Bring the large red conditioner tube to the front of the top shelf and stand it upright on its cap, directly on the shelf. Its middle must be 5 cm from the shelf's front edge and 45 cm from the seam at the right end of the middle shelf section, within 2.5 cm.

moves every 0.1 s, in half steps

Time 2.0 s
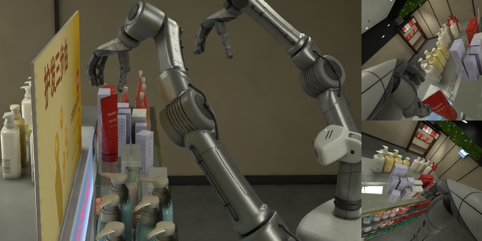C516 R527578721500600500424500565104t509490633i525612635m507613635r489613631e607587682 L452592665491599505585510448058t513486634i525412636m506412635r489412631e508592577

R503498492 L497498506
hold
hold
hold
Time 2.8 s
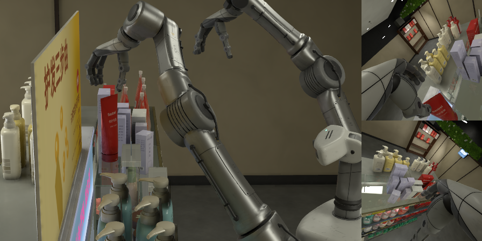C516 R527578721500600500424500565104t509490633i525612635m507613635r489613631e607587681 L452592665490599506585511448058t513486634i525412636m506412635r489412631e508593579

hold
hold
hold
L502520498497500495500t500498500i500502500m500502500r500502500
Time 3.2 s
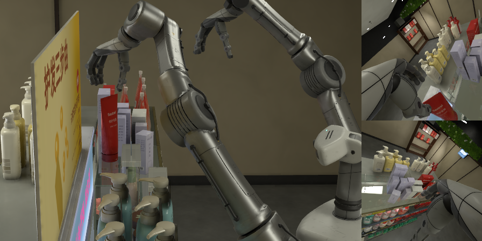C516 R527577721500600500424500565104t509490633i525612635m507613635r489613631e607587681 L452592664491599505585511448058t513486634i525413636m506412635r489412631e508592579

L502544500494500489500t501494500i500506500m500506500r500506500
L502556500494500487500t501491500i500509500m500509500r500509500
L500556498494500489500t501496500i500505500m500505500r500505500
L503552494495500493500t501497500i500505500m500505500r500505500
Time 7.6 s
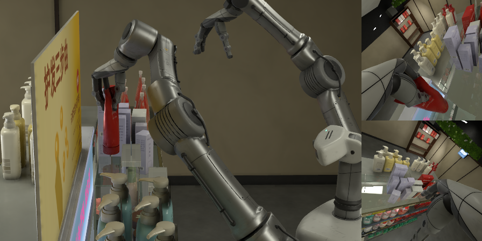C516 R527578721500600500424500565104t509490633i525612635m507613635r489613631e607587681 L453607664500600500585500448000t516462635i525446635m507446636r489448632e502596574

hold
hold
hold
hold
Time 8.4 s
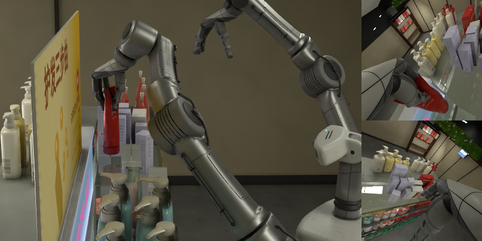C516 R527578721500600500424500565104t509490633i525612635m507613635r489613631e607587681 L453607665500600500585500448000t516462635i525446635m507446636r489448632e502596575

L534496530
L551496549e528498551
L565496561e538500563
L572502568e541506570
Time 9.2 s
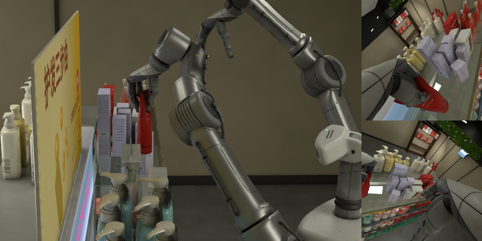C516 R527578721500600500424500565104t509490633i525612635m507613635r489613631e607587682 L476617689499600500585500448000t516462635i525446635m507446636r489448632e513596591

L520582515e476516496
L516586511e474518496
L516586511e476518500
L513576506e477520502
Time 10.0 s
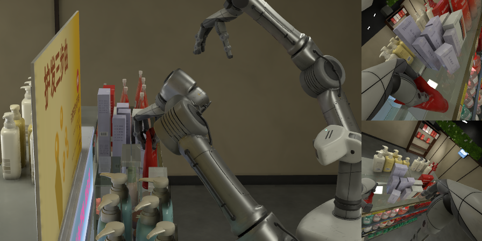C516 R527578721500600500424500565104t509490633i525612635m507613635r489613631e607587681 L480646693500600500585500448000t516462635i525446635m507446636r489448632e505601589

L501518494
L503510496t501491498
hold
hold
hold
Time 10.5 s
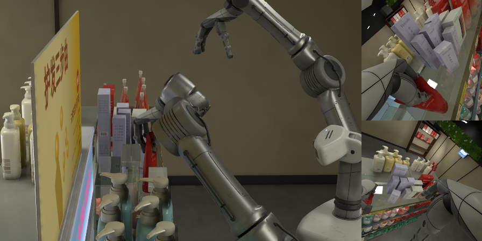C516 R527578721500600500424500565104t509490633i525612635m507613635r489613631e607587681 L480648693500600500585500448000t516462635i525446635m507446636r489448632e504601589

hold
hold
L499496496
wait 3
L501498496t501493498i500502500m499501499r500499500
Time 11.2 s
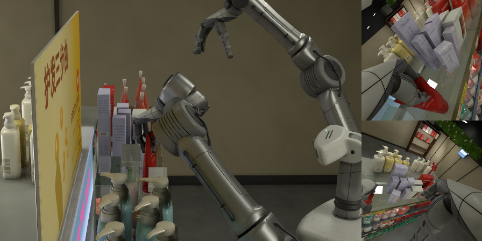C516 R527578721500600500424500565104t509490633i525612635m507613635r489613631e607587681 L479648693500600500585500448000t516462635i525446635m507446636r489448632e504601588

Lt500499499i500494501m500493500r500492500
Lt499507499i500485501m500485500r500479502
Lt499509499i500484501r500486500
Lt499508499i500485499m500488499r500492499
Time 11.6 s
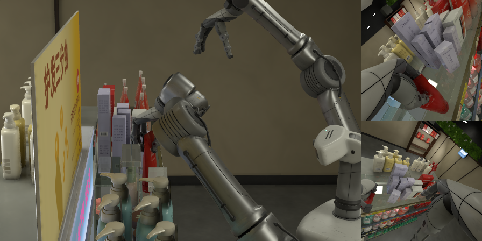C516 R527578721500600500424500565104t509490633i525612635m507613635r489613631e607587681 L479648693500600500585500448018t516468635i525433637m507433636r489431633e504601588

Li500494499m500494499r500496498
Lr500496499
Li500501500
L503488496t500502500i500498500m500498500r500496500
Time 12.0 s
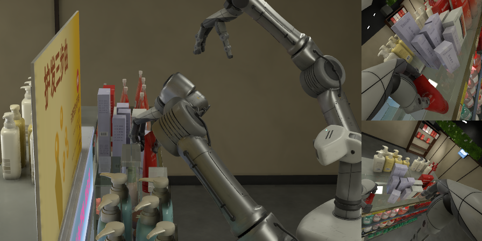C516 R527578721500600500424500565104t509490633i525612635m507613635r489613631e607587681 L479648693500600500585500448028t515471634i525427636m507427635r489427631e504601589

L503470496t499506500i500495500m500494500r500494500
L503450496t499509500i500491500m500491500r500491500
L503438496t498510500i500490500m500490500r500490500
L503434496t499508500i500492500m500492500r500492500
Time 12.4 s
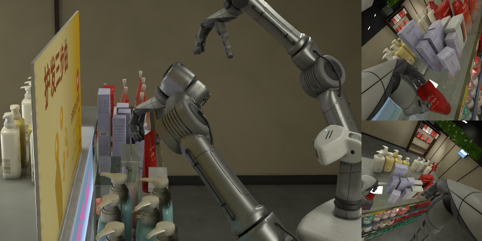C516 R527578721500600500424500565104t509490633i525612635m507613635r489613631e607587681 L479639693500600500586500448046t514480634i525418636m507418635r489417631e506600589

L503432496e525492518
L502432490e526490516
L505434483e521490509
L507440471e515488496
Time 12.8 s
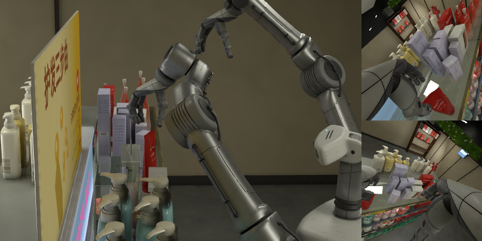C516 R527578721500600500424500565104t509490633i525612635m507613635r489613631e607587681 L480624692500600500585500448055t513485634i525414636m507413635r489413631e511597591

L511446459e507482481
L511456455e502484476
L509466459e500488478
L506482473
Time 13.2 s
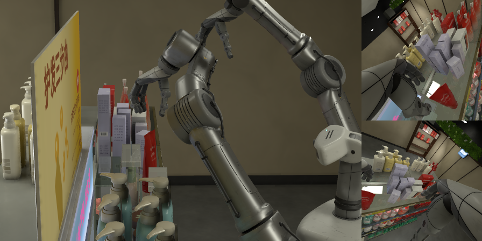C516 R527577721500600500424500565104t509490633i525612635m507613635r489613631e607587682 L482615684500600500585501448055t513485634i525414636m507413635r489413631e512592584

L502492486
hold
hold
hold
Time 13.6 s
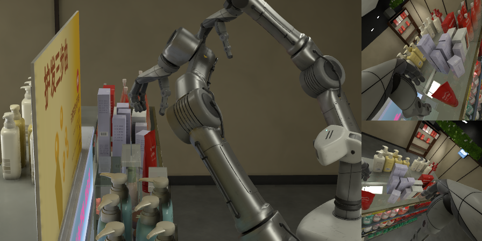C516 R527578721500600500424500565104t509490633i525612635m507613635r489613631e607587681 L482614682500600500585500448055t513485634i525414636m507413635r489413631e512592583

hold
hold
L503498494
hold
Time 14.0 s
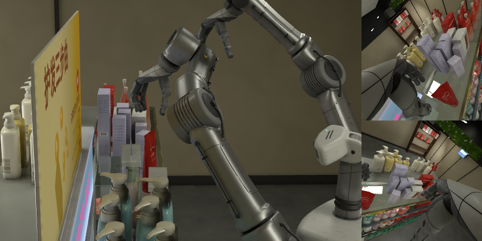C516 R527577721500600500424500565104t509490633i525612635m507613635r489613631e607587681 L482614682500600500585500448055t513485634i525414636m507413635r489413631e512592583

L503498496
hold
hold
hold
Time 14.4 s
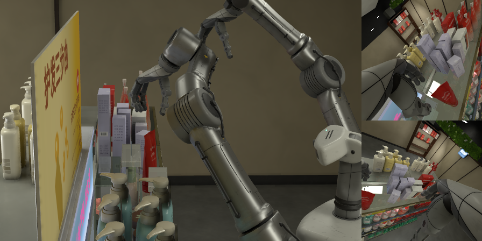C516 R527578721500600500424500565104t509490633i525612635m507613635r489613631e607587681 L482614682500600500585500448055t513485634i525414636m507413635r489413631e512592583

hold
hold
hold
hold
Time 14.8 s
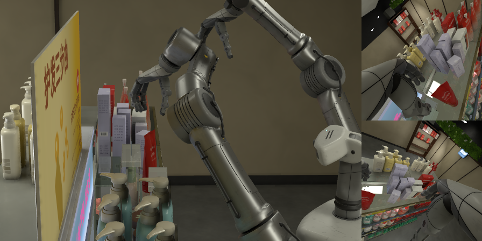C516 R527578721500600500424500565104t509490633i525612635m507613635r489613631e607587681 L482614682500600500585500448055t513485634i525414636m507413635r489413631e512592583

hold
hold
hold
hold
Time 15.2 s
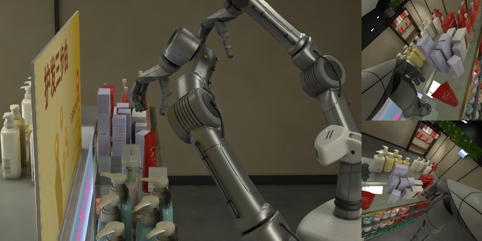C516 R527578721500600500424500565104t509490633i525612635m507613635r489613631e607587681 L482614682500600500585500448055t513485634i525414636m507413635r489413631e512592583

done
